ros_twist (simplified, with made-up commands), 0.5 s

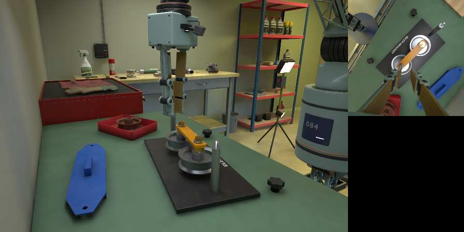R 829 -4 159, 0 0 -100, 90 44 0, 34. Camera 1119 573 314, -43 -86 -28, -89 45 0

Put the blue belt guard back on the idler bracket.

twist: {linear: {x: 0.219, y: 0.000, z: -0.006}, angular: {x: 0.00, y: 0.00, z: -0.51}}
gripper: {position: 0.034}
